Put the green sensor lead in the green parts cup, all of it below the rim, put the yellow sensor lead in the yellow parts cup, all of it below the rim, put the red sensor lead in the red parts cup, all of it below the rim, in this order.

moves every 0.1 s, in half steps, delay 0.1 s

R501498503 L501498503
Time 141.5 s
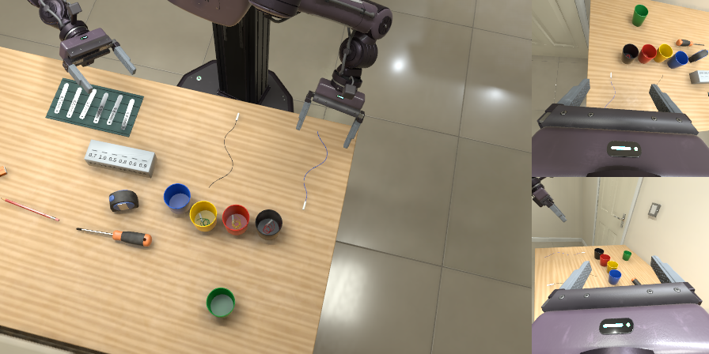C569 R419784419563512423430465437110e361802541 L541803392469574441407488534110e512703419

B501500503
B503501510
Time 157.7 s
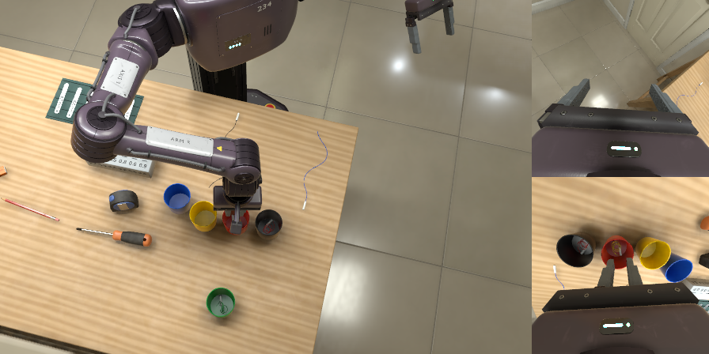C569 R489836355491600499400491496022e427738365 L617803459530574440418488444110e577703451

hold
hold
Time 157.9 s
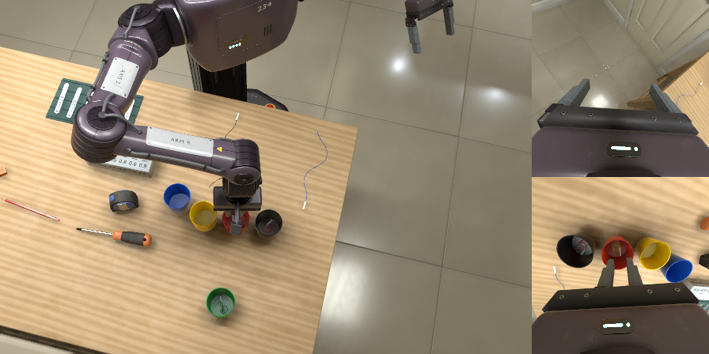C569 R489836355491600499400491496022e427739364 L617803459530574440418488444110e577703451

R499522502500498500500
R499546502500496500500
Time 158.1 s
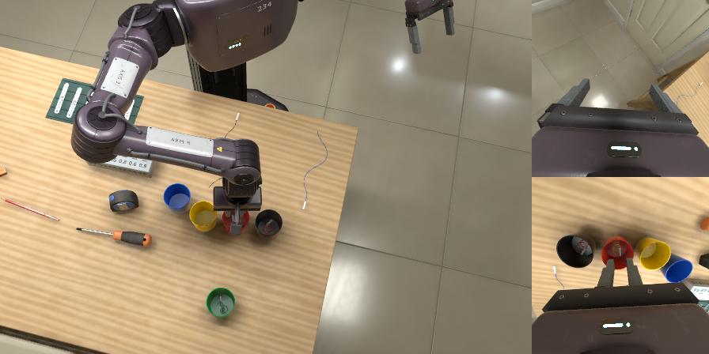C569 R489838355491600499401491495022e428739364 L617803459530574440418488444110e577703451

R499564502
R498570504500498500500
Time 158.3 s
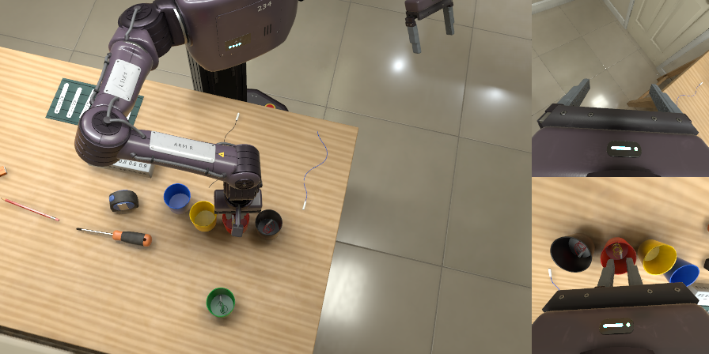C569 R489847355491600499401491494022e429743363 L617803459530574440418488444110e577703451

R497562501
R497546501
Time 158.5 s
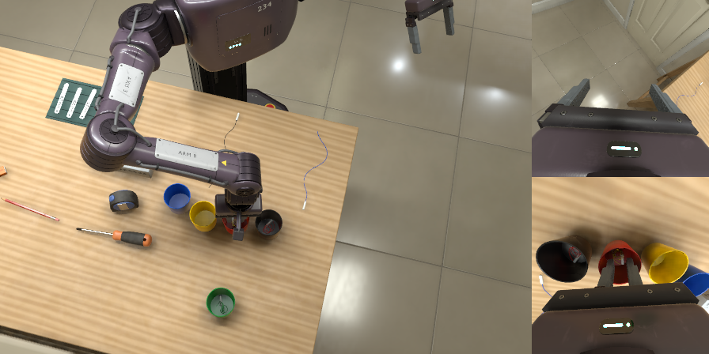C569 R489853355490600499401490494022e431747362 L617803459530574440418488444110e577703451

R497530501
R499520502
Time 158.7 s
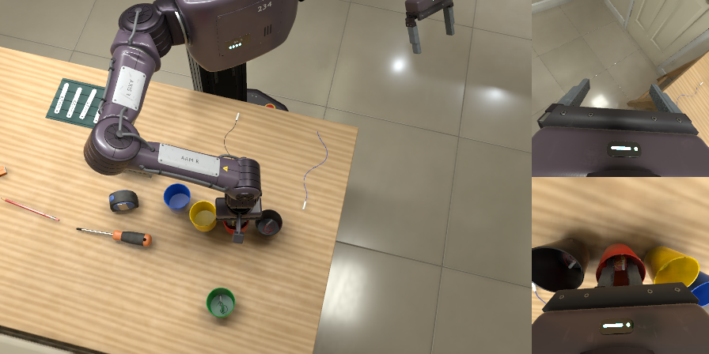C569 R489856355491600499401491494022e432749362 L617803459530574440418488444110e577703451

R499512502
R499506502499500497492
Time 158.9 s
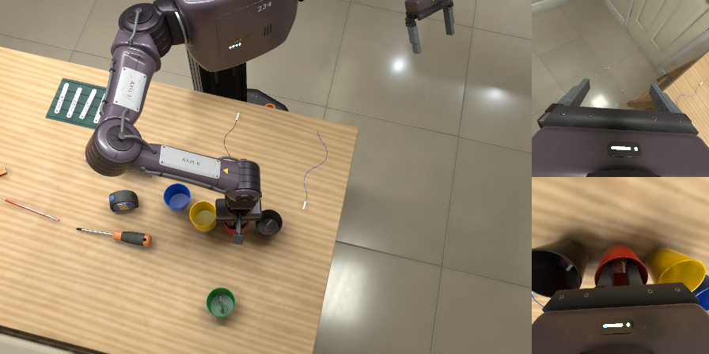C569 R489857355491600499401491494022e432750361 L617803459530574440418488444110e577703451

R501502503501500489500
R504502502501500483500
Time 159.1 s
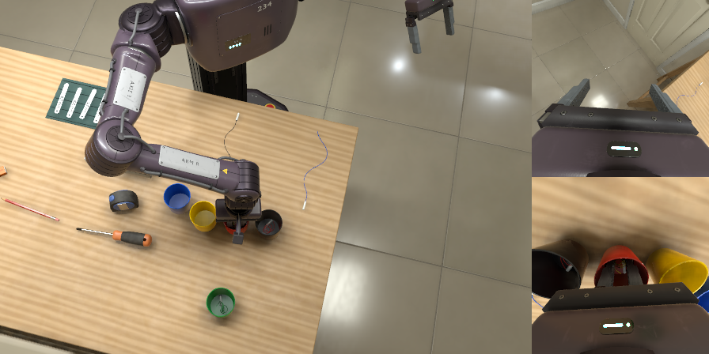C569 R489858355496600499400496494021e430750362 L617803459530574440418488444110e578703451

R502500501501500487500
R497500501
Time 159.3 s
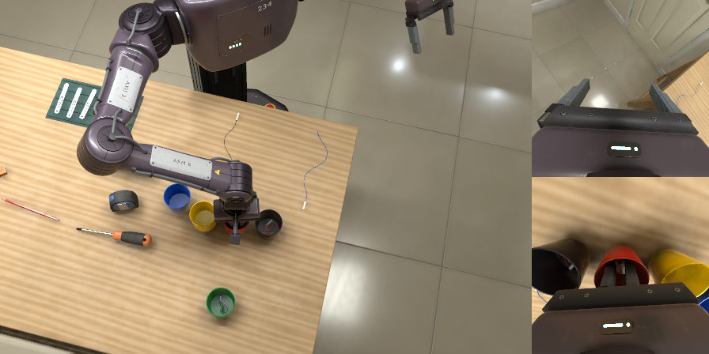C569 R489858355500600500400500494014e426751362 L617803459530574440418488444110e578703451

hold
R499500502500500500493
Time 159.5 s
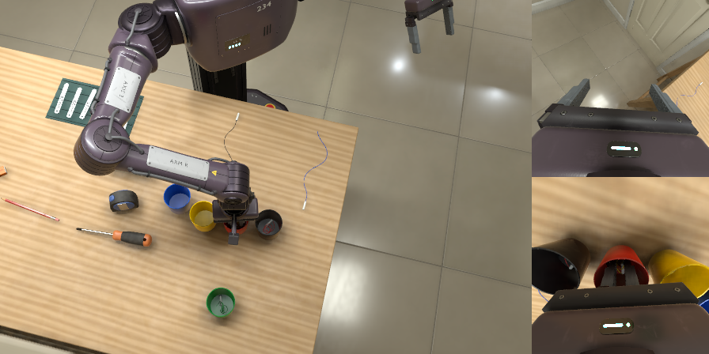C569 R489858355500600500400500494007e426751362 L617803459530574440418488444110e577703451

R499500502500500500493
hold
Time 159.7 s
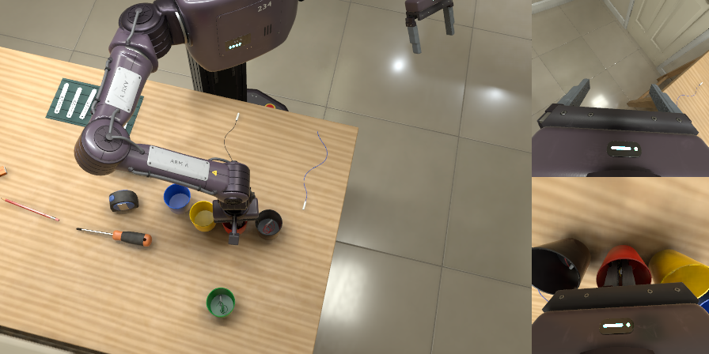C569 R490858355500600500400500493005e426751362 L617803459530574440418488444110e577703451

hold
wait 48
R497474501e501480503
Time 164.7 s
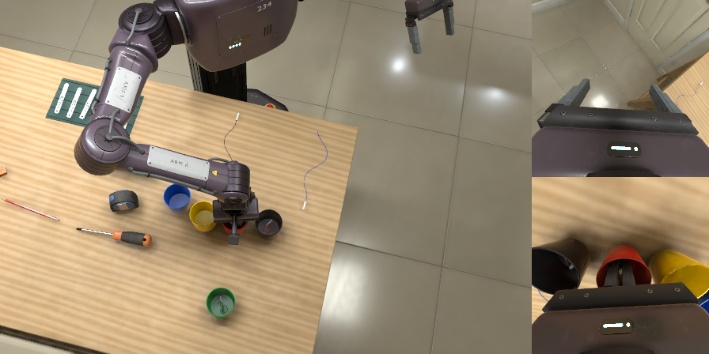C569 R490858355500600500400500494005e426751362 L617803459530574440418488444110e577703451

R497448501e493470506
R499426502e485466509
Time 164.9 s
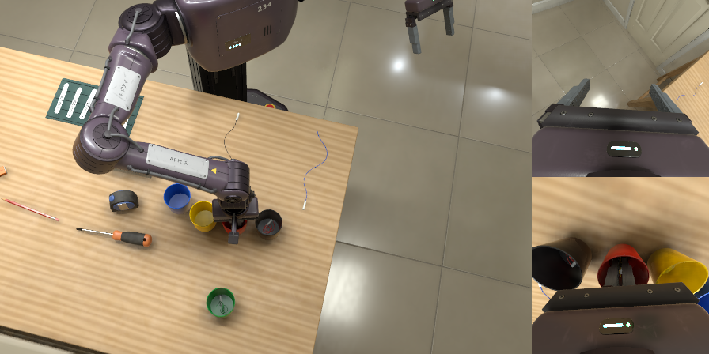C569 R489852355500600500400500494005e425747363 L617803459530574440418488444110e578702451

R495414502500502500500e479464512
R474420504500514500500e463468518
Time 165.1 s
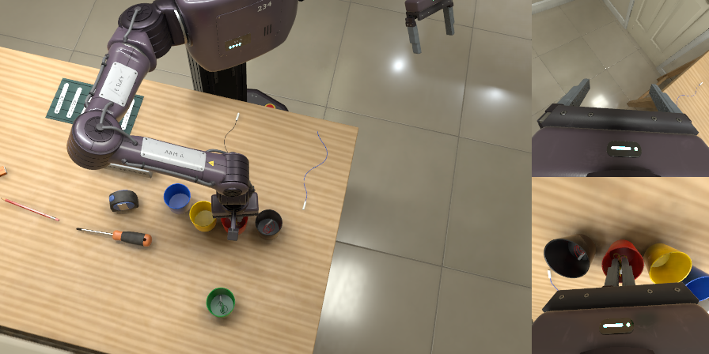C569 R489843355500600500400500494005e422743364 L617803459530574440418488444110e578703451

R449438505500528500500
R426464508500534500500
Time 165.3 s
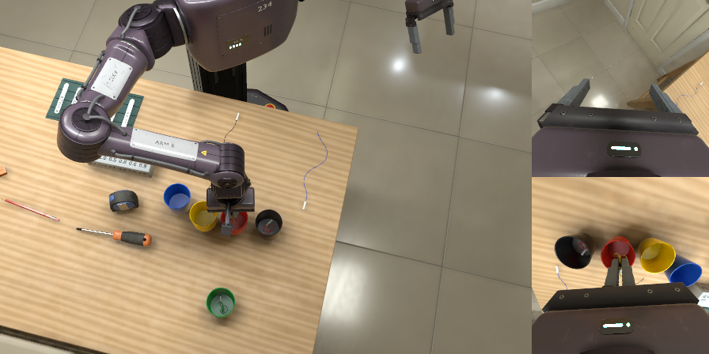C569 R484836355500600500400500505005e415741367 L617803459530574440418487444110e577703451

R417488508500532500500
R429506507502526501500
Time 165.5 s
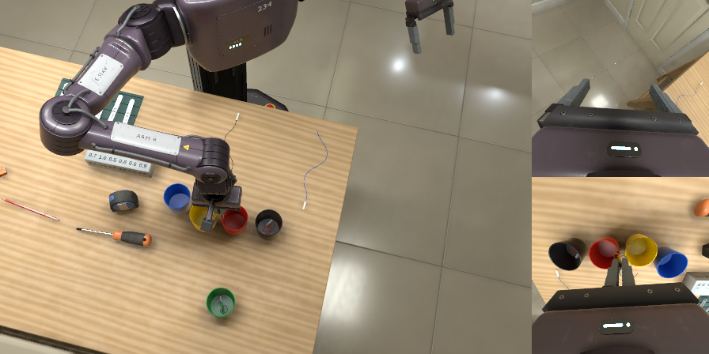C569 R475834356500600499401500517005e406742371 L617803459530574440418488444110e577703451

R449512505502520501500
R474508504500510500500
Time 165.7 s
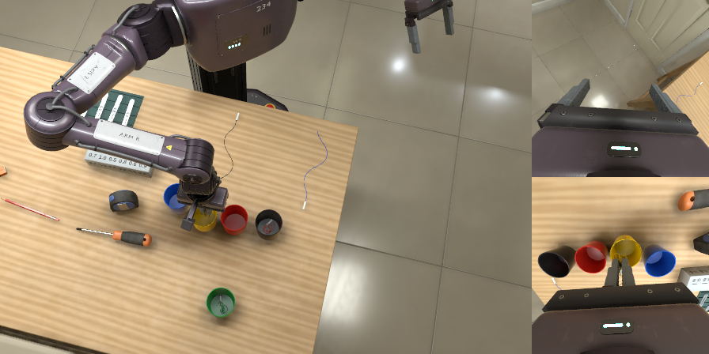C569 R469836357500600500403500525005e401744374 L617803459530574440418488444110e577703451

hold
R499498502
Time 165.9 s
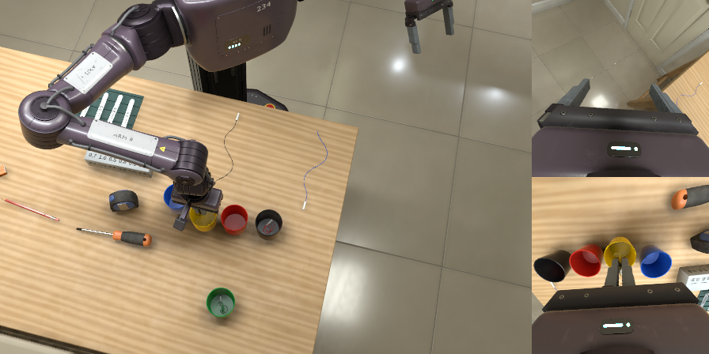C569 R468836357501600500403501526005e400745374 L617803459530574440418488444110e577703451

hold
hold
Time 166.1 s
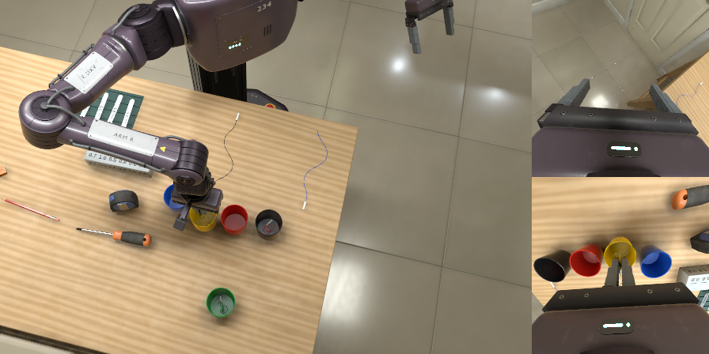C569 R468836356500600500403500526005e400745374 L617803459530574440418488444110e577703451

R500524500499500502500
R500550500
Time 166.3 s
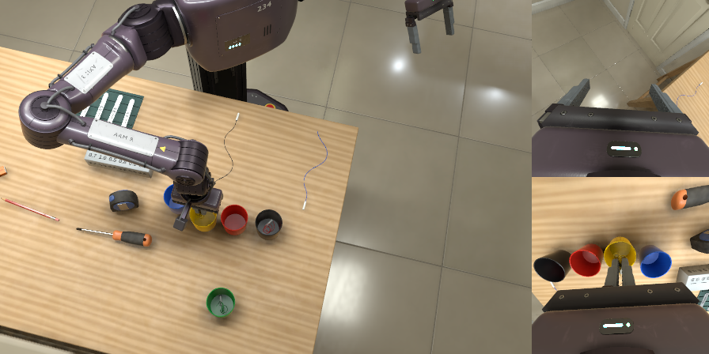C569 R468838356500600500403500526005e401745374 L617803459530574440418488444110e577703451

R499568502e518516484
R499572502500500500500
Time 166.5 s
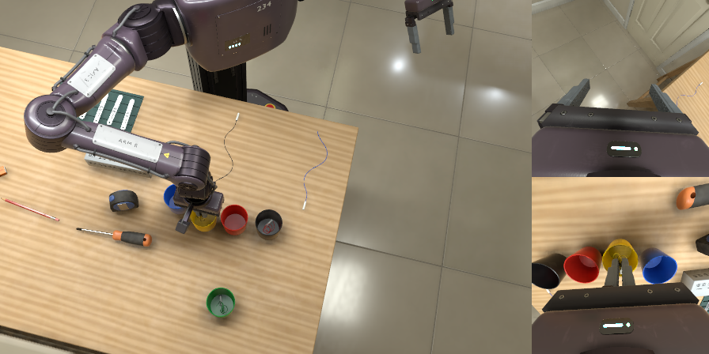C569 R468845356499600500403499526005e403747372 L617803459530574440418488444110e577702451

R499562502
R499546502e503532493
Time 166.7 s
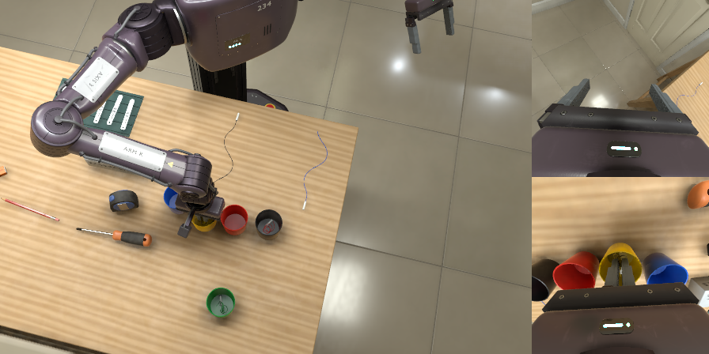C569 R468853356499600500403499526005e405750370 L617803459530574440418488444110e578702451

R499528502
R497514501500500500513
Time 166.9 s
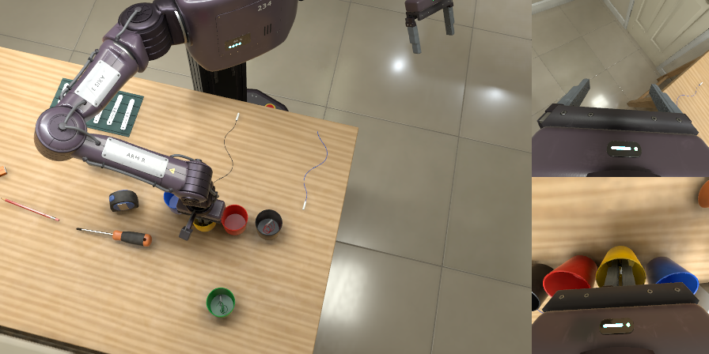C569 R468856356499600500403499526005e405753370 L617803459530574440418488444110e578702451

R499504502
hold
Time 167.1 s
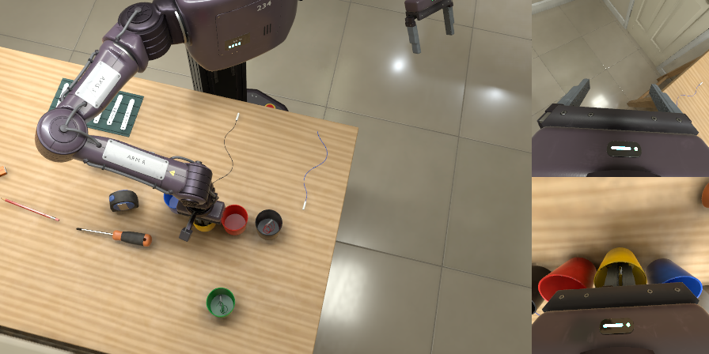C569 R468857356499600500403499526005e405753370 L617803459530574440418488444110e578702451

hold
hold
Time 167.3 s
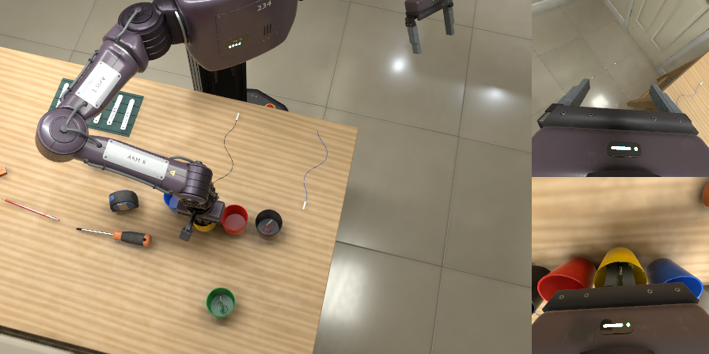C569 R468857356499600500403499526019e405753370 L617803459530574440418488444110e578702451

hold
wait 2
R499476502
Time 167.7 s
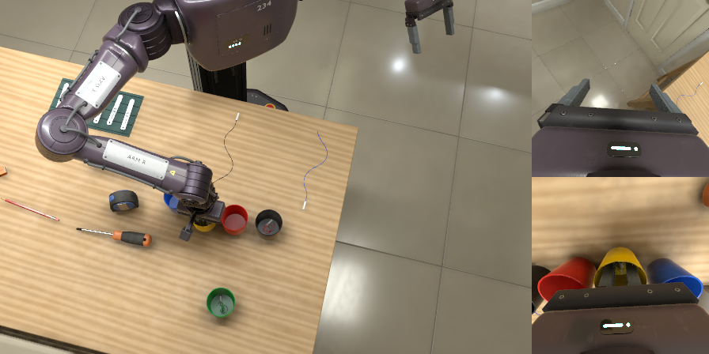C569 R468857356499600500403499526018e405753370 L617803459530574440418488444110e578702451

R499448502
R499426502
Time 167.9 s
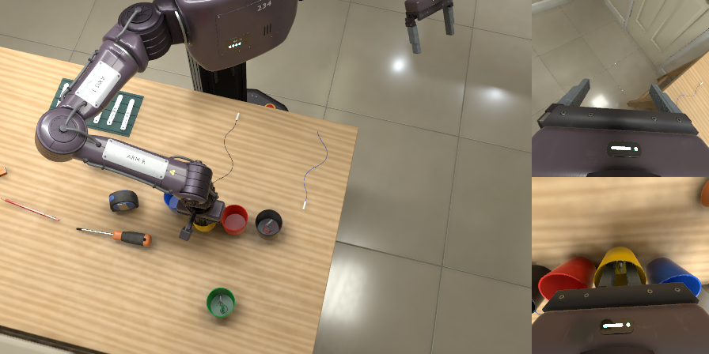C569 R468854356499600500403499526018e403751371 L617803459530574440418488444110e578702451

R504418502500502500503
R525422498502514501500e520464496
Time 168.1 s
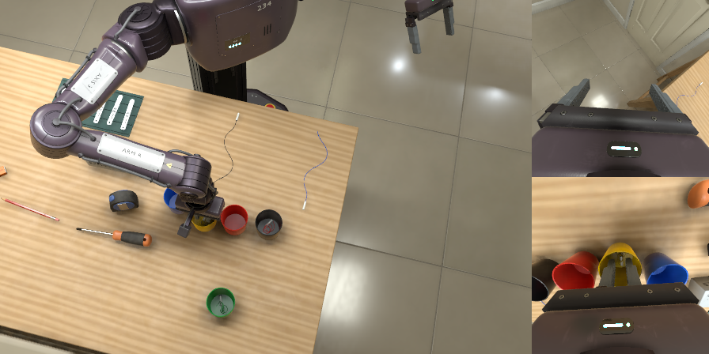C569 R468845356499600500403499526018e401749372 L617803459530574440418488444110e578702451

R549434494503526503500e553450480
R572456491502530505500e582454470
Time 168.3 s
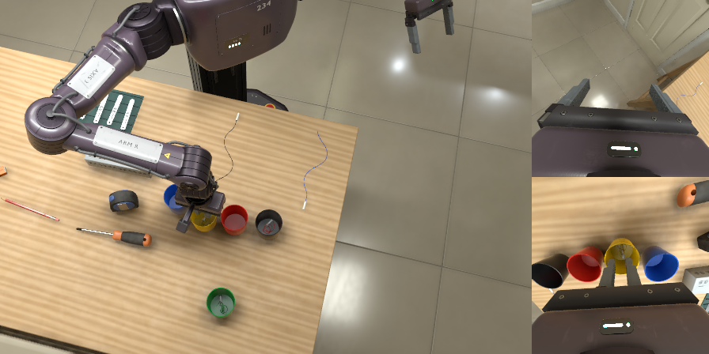C569 R472837356499600501406499533022e406743371 L617803459530574440418488444110e577703451

R588478490503530503500e600458469
R593492490503530503500e606472472
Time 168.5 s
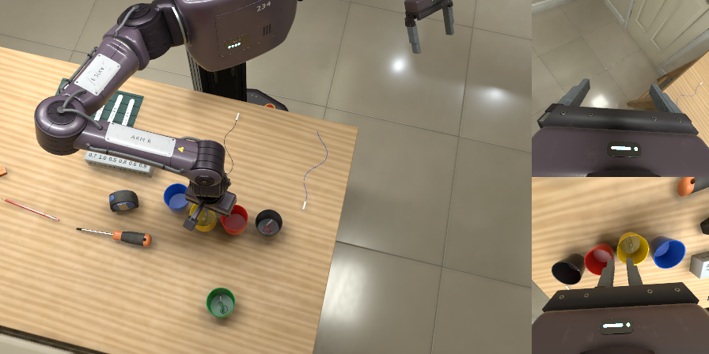C569 R481833355497600502410497544021e417739367 L617803459530574440418488444110e577703451

R591496489503530503500e603488477
R590502491503530503500
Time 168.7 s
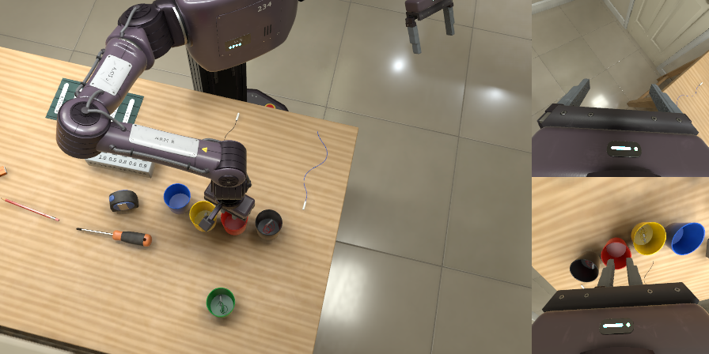C569 R491832353496600503416495554021e429737365 L617803459530574440418488444110e578702451

R586506491501528503500
R567512493501524503500
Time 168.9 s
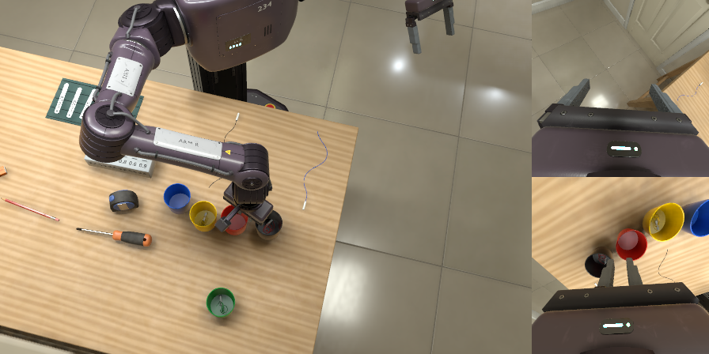C569 R504833352495600505424493565021e439738363 L617803459530574440418488444110e577703451

R546516497502518501500
R521512498500510500500
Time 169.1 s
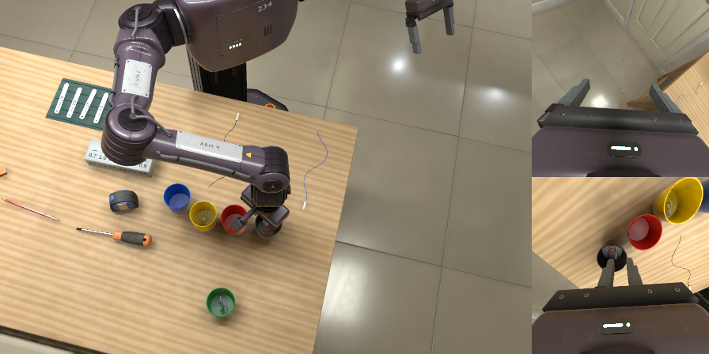C569 R509835352494600506430491570021e445740363 L617803459530574440418488444110e577703451

hold
R497498501
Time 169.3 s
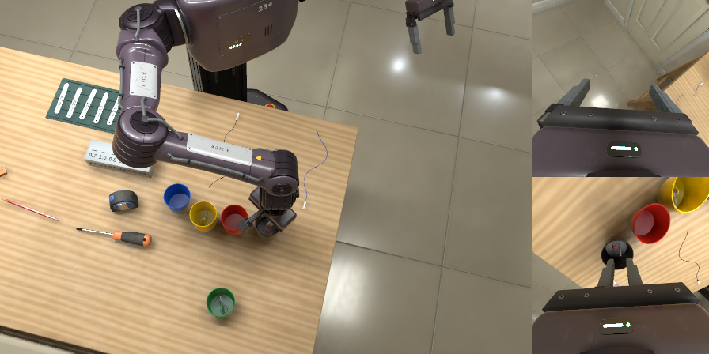C569 R510836352494600506431491571021e446741363 L617803459530574440418488444110e577703451

hold
R500502500
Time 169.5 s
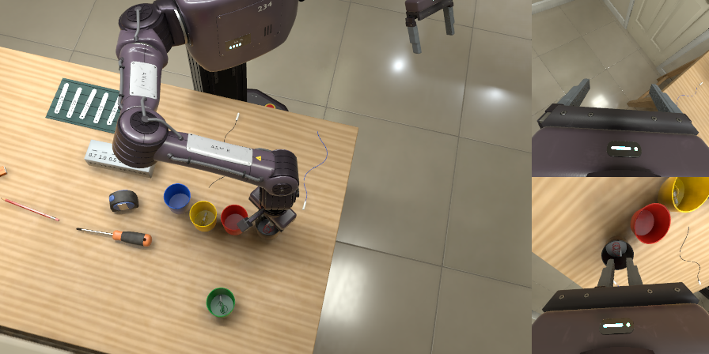C569 R510836352494600506431491571021e446741363 L617803459530574440418488444110e578703451

R500522500
R499546502500502500500
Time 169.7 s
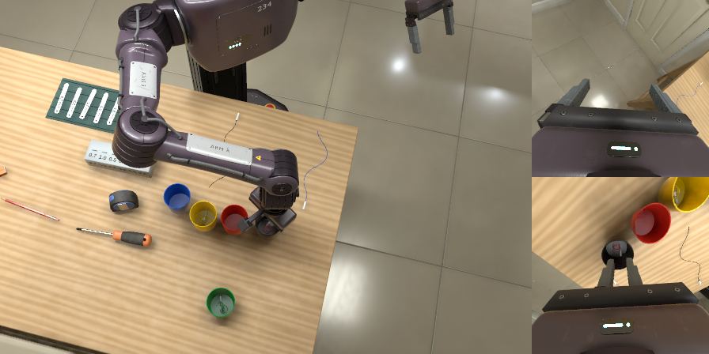C569 R511838351494600506430492571021e447742363 L617803459530574440418487444110e578703451

R498564504
R497570501
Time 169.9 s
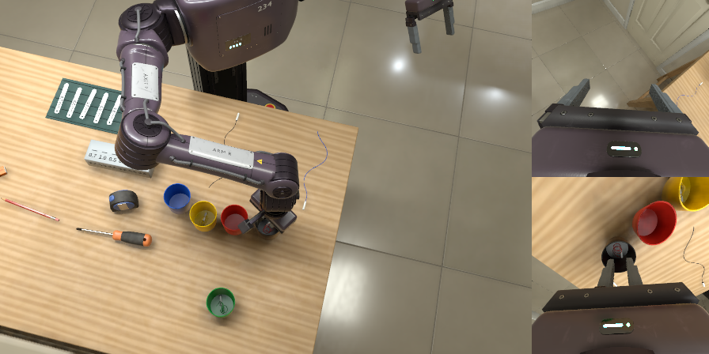C569 R511845352494600506431491572021e448746362 L617803459530574440418488444110e577703451

R497560501
R499546502e518522499
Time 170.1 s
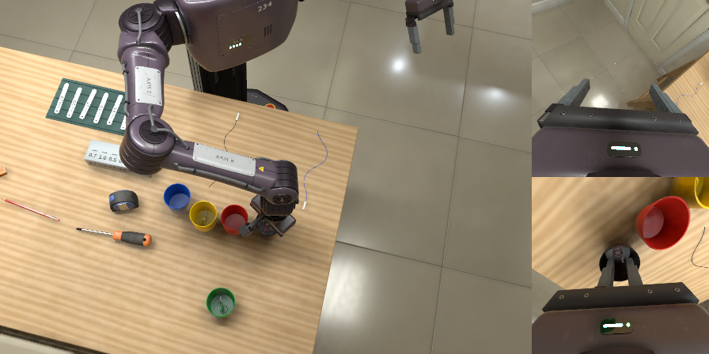C569 R511850352494600506431491572021e449750361 L617803459530574440418488444110e577703451

R497532501
R497520501
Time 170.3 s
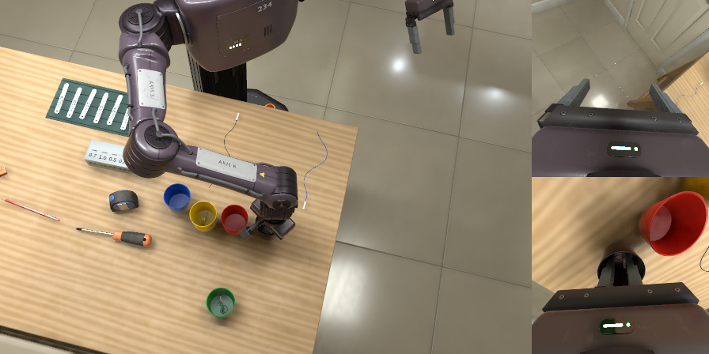C569 R511855352494600506431491572021e451751361 L617803459530574440418488444110e578703451

R497512501
R497506501498500499493
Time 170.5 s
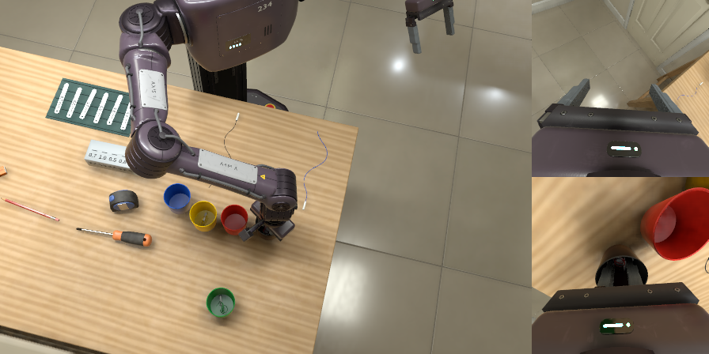C569 R511857352494600506431491572021e451752361 L617803459530574440418488444110e578703451

R498502499493500492500
R501502498488500488500
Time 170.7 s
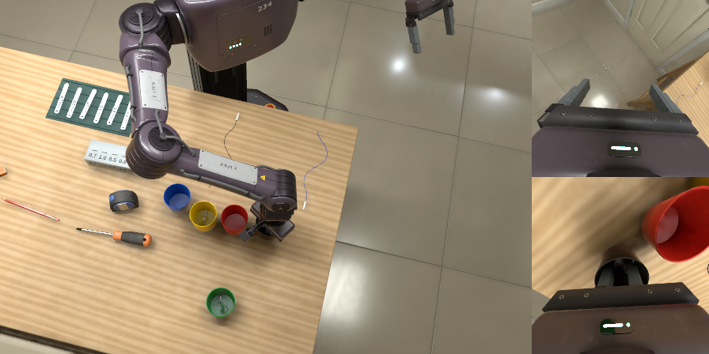C569 R511858352495600505431493572021e449752361 L617803459530574440418488444110e578703451

R500500500491500491500
R497500501497500497497
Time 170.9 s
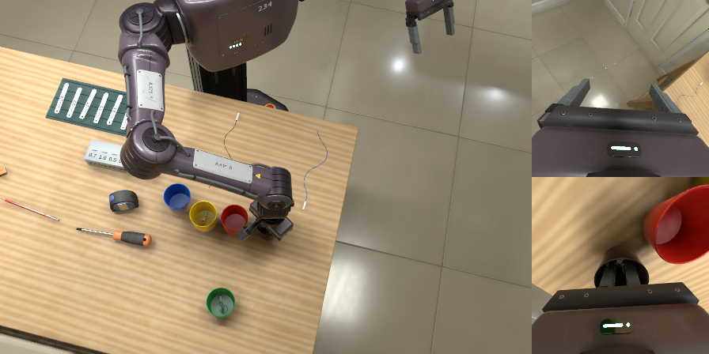C569 R511858351500600500431499572015e447752361 L617803459530574440418488444110e578703451

R498500499501500498493
R498500499500500500494
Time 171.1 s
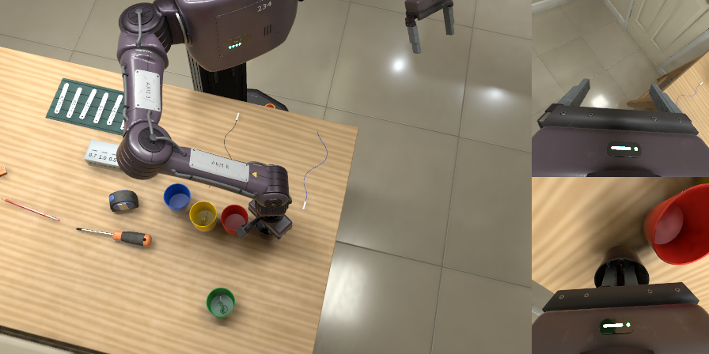C569 R511858351500600500431500572006e446752361 L617803459530574440418488444110e578703451

hold
hold
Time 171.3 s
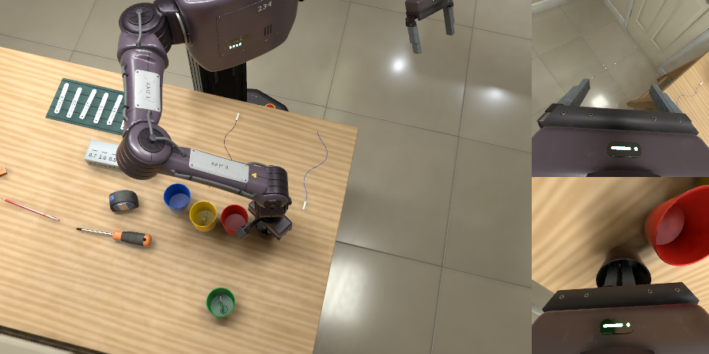C569 R511858351500600500431500572005e446752361 L617803459530574440418488444110e578703451

hold
R499498502500500500490
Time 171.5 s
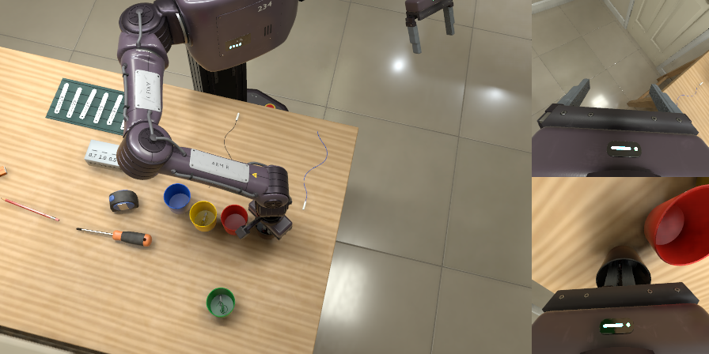C569 R511858351500600500431500572005e446752361 L617803459530574440418488444110e578703451

hold
R497500501
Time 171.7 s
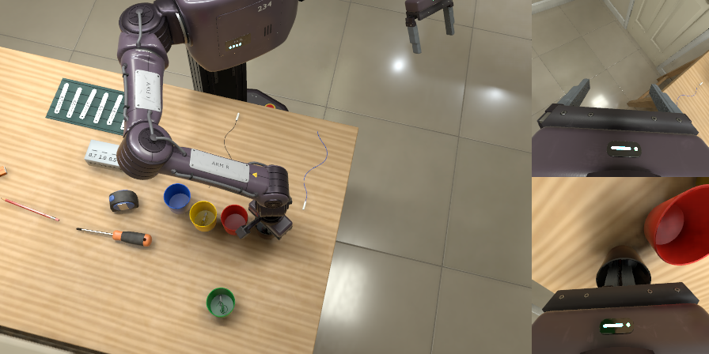C569 R511858351500600500431500572005e447752361 L617803459530574440418488444110e578703451

R497500501
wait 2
R497474501
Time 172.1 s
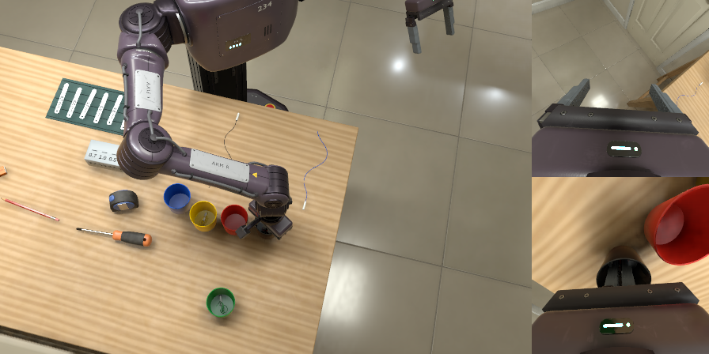C569 R511858351500600500431500572005e447752361 L617803459530574440418488444110e578703451

R497448501
R499424502
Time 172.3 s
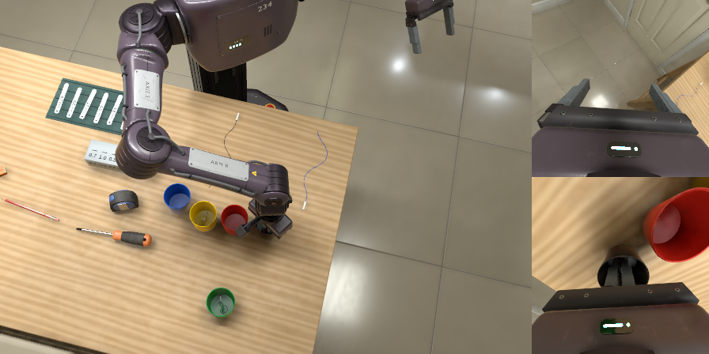C569 R511852351500600500431501572005e445749361 L617803459530574440418488444110e578703451

R492414503
R472420505e465456508
